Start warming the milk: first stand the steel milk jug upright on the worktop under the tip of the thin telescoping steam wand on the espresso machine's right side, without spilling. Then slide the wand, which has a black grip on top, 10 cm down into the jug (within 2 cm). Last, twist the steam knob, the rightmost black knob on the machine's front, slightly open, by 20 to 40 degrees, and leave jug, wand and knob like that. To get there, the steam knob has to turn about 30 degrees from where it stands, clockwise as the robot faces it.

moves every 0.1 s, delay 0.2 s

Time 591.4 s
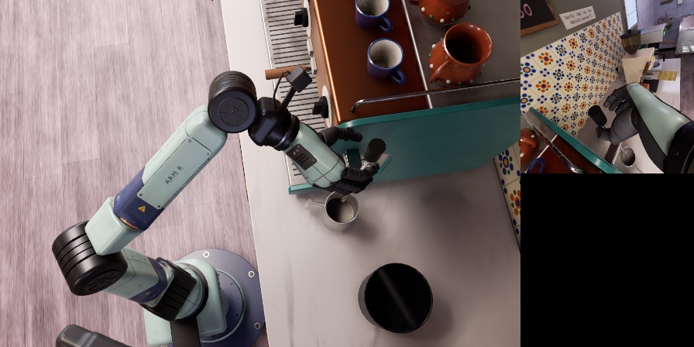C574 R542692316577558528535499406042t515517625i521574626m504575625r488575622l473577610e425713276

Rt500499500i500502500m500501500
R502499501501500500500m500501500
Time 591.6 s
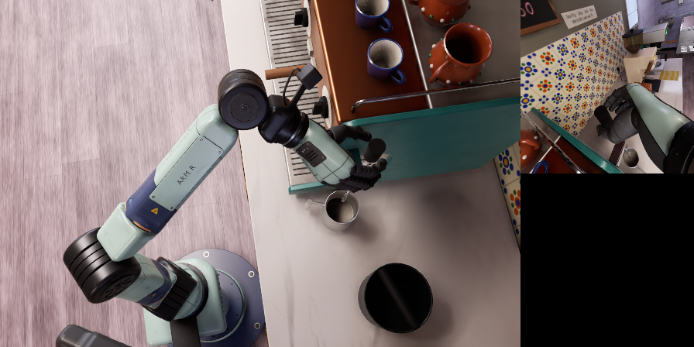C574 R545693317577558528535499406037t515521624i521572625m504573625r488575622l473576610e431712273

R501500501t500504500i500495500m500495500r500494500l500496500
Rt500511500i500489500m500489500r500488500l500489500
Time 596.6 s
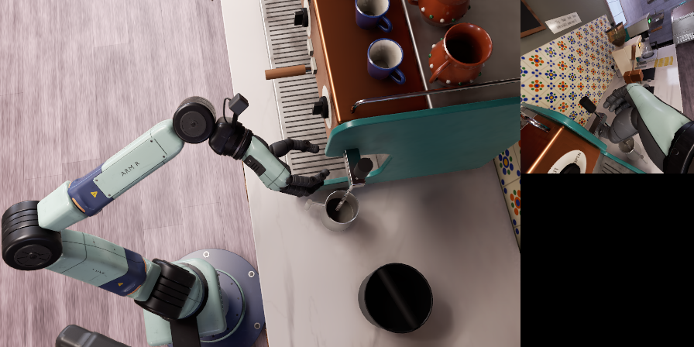C574 R523719323589539524526499404032t515524624i521571625m504572625r487572622l472574610e391728290

R485510553504507486500t499499501m500497501r500497500l500497500
R497508544503505489500t500507499i500497500m500498500
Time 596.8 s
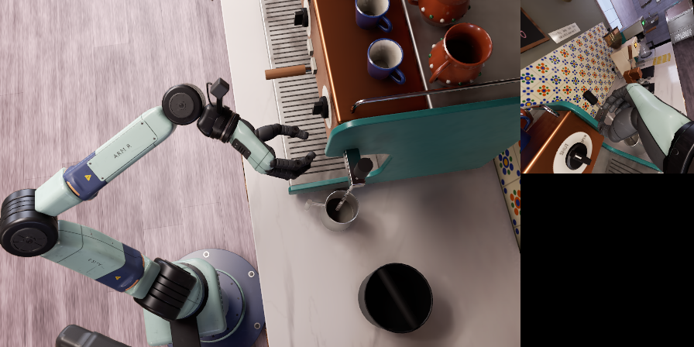C574 R519720331593530520522499402027t516528623i521569625m504570625r487570622l472573610e387733297

R509506535502503492500t500499501i500499500m500498500r500498500l500498500
R518504524501502495500t500505499i500497500m500498499
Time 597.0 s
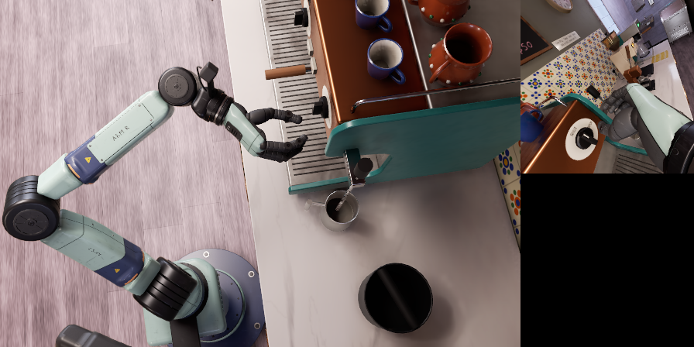C574 R516721340596522517517499402024t515529623i521567625m504569625r487569622l472571610e386738306

R522502515t500497501i500502501m501500500r500499500l500499500
R520501508t500502500i500499500m500499500
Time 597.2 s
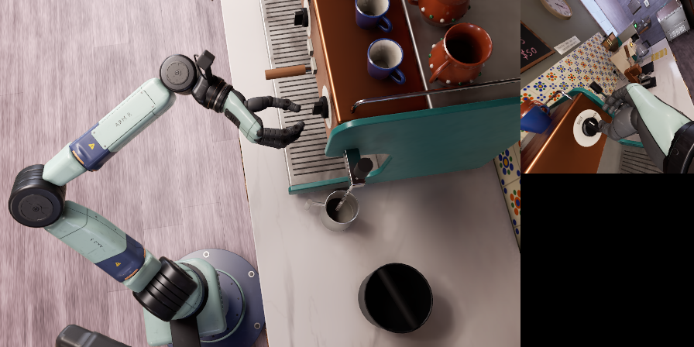C574 R516722346598516515515500401021t515531624i521566625m504567625r487568622l472570610e387741312

R516500504t500497501i500500501
R510500502i500499500
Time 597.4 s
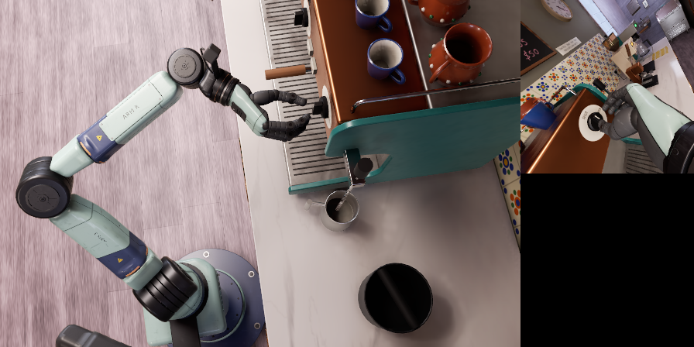C574 R520722349598514514514500401020t515531624i521566625m504566625r488567622l472569610e389742316

hold
hold
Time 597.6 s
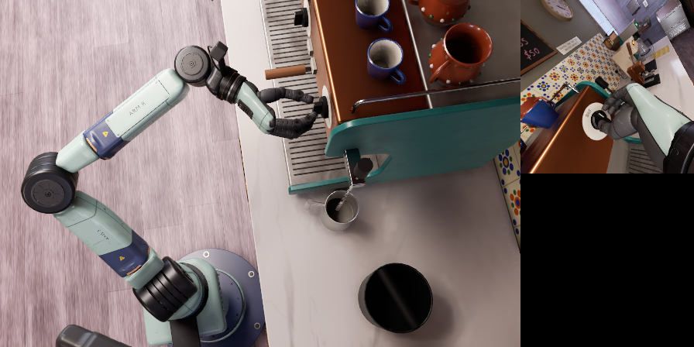C574 R523722350598514514514500401020t515531624i521566625m504566625r488567622l472569610e391742318

Rt500505500i500494500m500496500r500495500l500494500
Ri500495500
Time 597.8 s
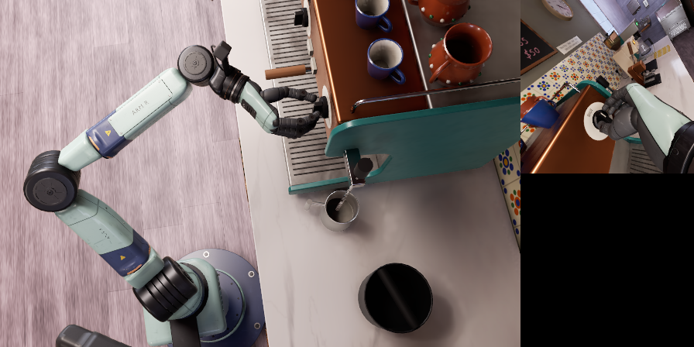C574 R524722350598514514514500401022t515529624i521565626m504566625r488567622l472569610e392742319

Ri500494500m500496500r500495500l500494499
Rt500505500i500495500m500495500r500495500l500494499
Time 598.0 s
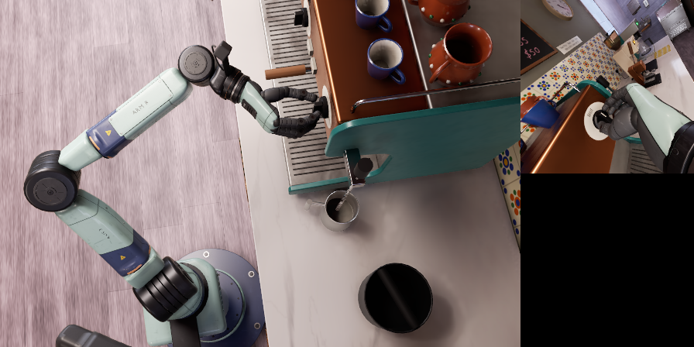C574 R524722350598514514514500401022t515529624i521565625m504566625r488566622l472569610e392742319

Ri500496500r500495500
Rm500495500r500496500l500497500
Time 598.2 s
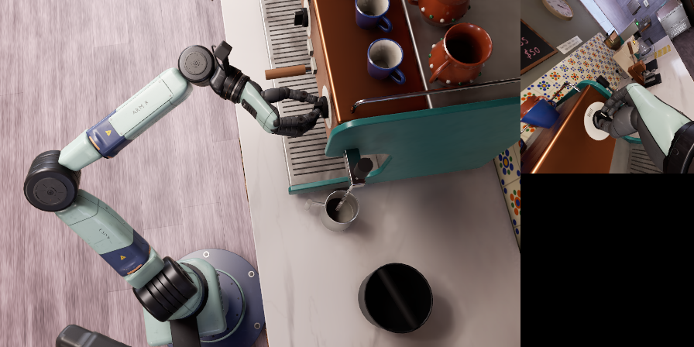C574 R524722350598514514514500401013t515533624i521560626m504562625r488562622l472563609e392742319

Rt500506498i500495499m500500499r500495500l500496500
Rt502517493i499490496m500497498
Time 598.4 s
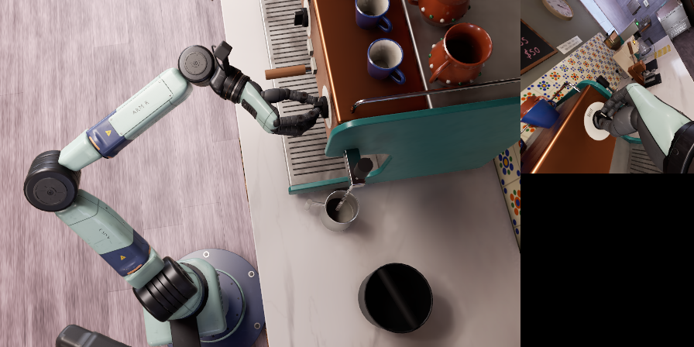C574 R524722350598514514514500401008t515535625i521558626m504559625r487559622l472559609e392742319

Rt502523490i499487494m500496497r500497499
Rt502520492i499489495r501496498
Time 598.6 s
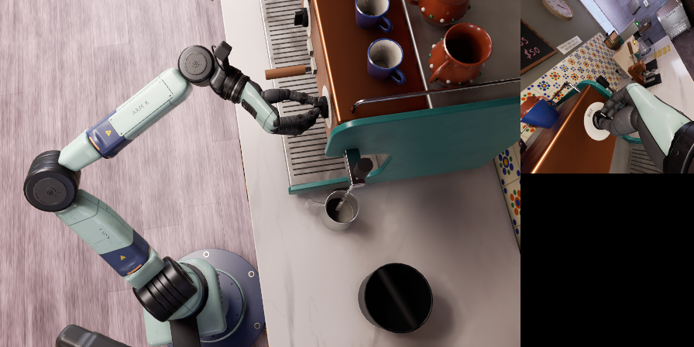C574 R524722350598514514514500401007t515535625i521558626m504558625r487557622l472558609e392742319

Rt502520492i500487495l500499500
R500500500t502522491i500486495m501495499
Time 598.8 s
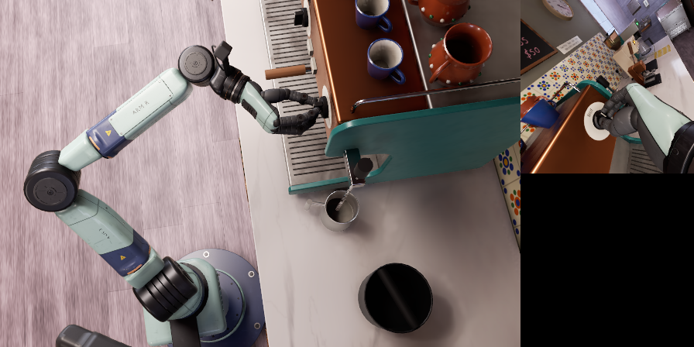C574 R524722350598514514514500401006t516537624i521557626m504558624r487556622l472556609e392742319

hold
Rt502521492r500497499
Rt502519492i498488495m500496498
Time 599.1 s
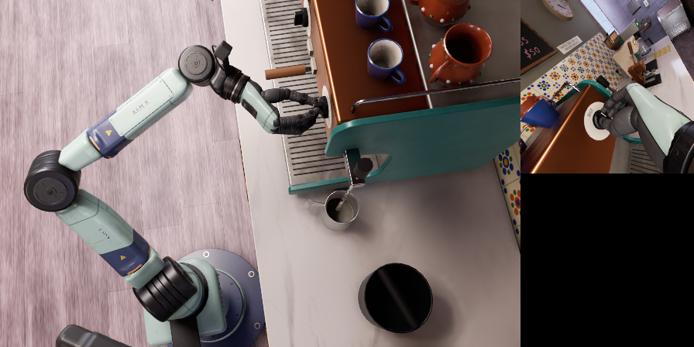C574 R524722350598514514514500401005t516537624i522557626m504557624r488556622l472555609e392742319

R500500500501500500500t501516494i498490496m500497499
R500500500506500501500t501515495m500498499
R500500499512500502500t501514495i500491497
R500500499517500502500t501513495
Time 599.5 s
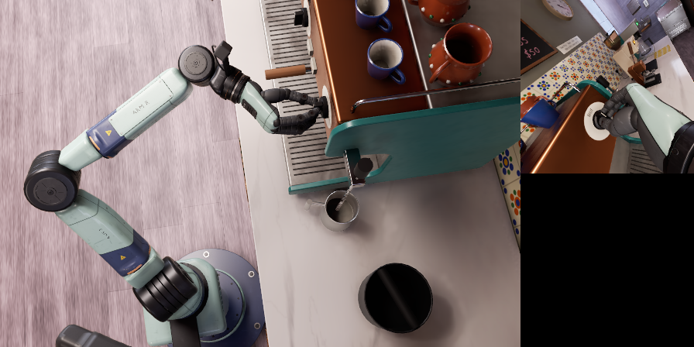C574 R524722350598514514514500401005t516537624i520557625m504557625r487556622l472555609e392742319

R500500499519500502500m500498499
R501500498520500503500t501513496i499492497
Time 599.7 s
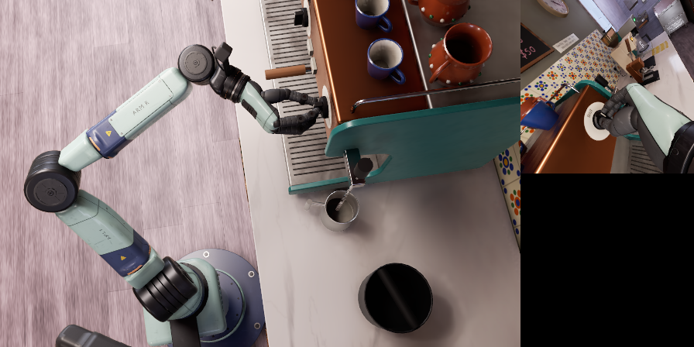C574 R524722350598514514514504401006t515537624i521557625m504558625r487556622l472555609e393741318

R500500498520499503500t501514495i499491497
R500500498520499503500t501515495
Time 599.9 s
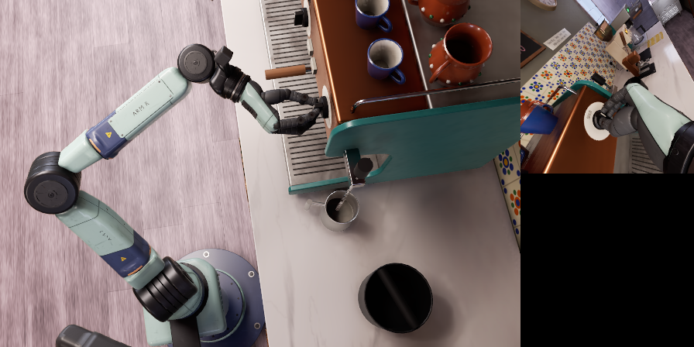C574 R524722350598514516514517402006t515537624i521557626m504558625r487556622l472555609e394740317

R500501498520500503500
R501501499520500503500e502497498
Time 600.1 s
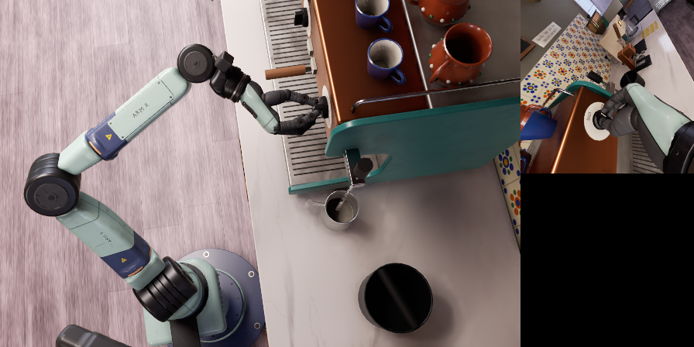C574 R524722349597514518514527405006t515537624i521557626m504558625r487556622l472555609e394738316

R501501499519500503500e501498499
R500501499514500502500
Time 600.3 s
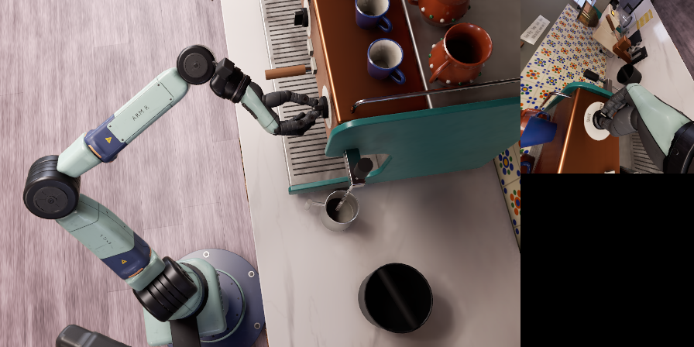C574 R524723349597513519513537408006t515537624i521557626m504558625r487556622l472555609e395737314

Rt501513495
R500500500
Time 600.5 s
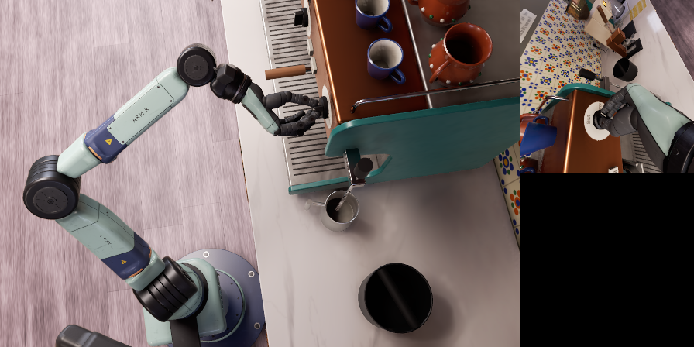C574 R524723349597513520513544411005t515537624i521557626m504558625r487556622l472555609e395737314

hold
hold
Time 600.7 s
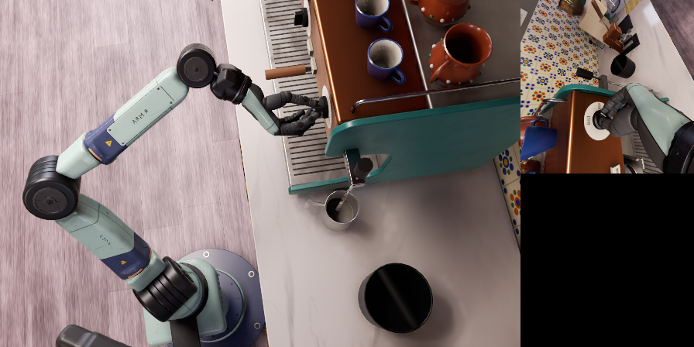C574 R524723349597512521512550414006t515537624i521557626m504558625r487556622l472555609e395736314

Rt501511497i500493498r500498499
Rt500504499i500498499m500499500r500499500
Rt500499500i500501500m500501500r500501500l500501500
Rt500497500i500503500m500503500r500503500l500504500
Rt500495500i500505500m500505500r500504500l500506500
Rt500494500i500508499m500506500r500506499l500508500
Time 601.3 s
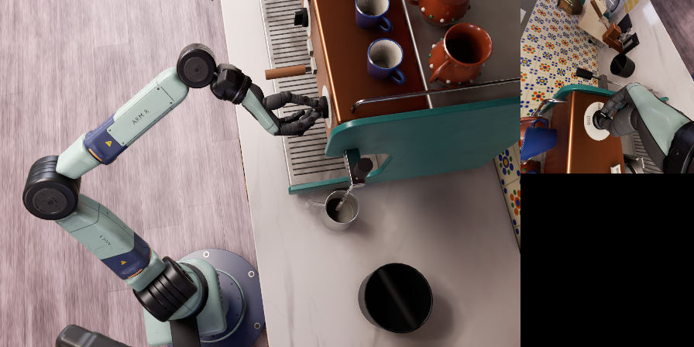C574 R524723349597512521512551415007t515536624i521558626m504558625r487556622l472555609e395736314

Rt500496500i500505499m500503500r500507500l500508500
Ri500502500r500505500l500506500
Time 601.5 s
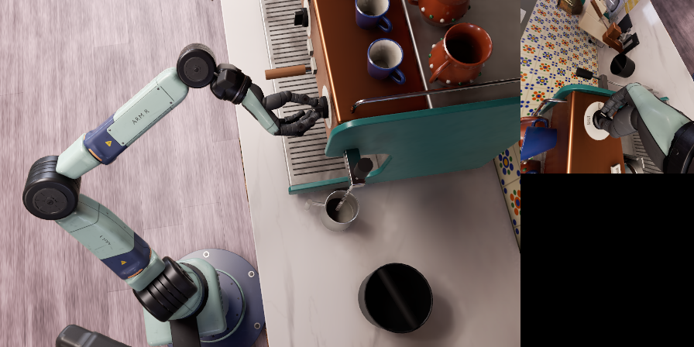C574 R524723349597512521512551415012t515534624i521560626m504561625r487559622l472558609e395736314

R499500499t500496500i500503500m500504500r500506500l500507500
R493500498e492506502
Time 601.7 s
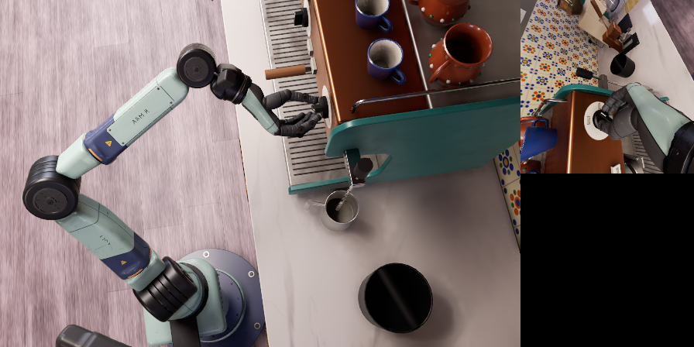C574 R524723349597512521512551415019t515530624i521565625m504564625r487563621l472563609e395736314

R484500497t500494500i500505500m500506500r500505500l500506500e485512503
R471498496498499501500t500495500i500504500m500504500r500504500l500505500e478514497
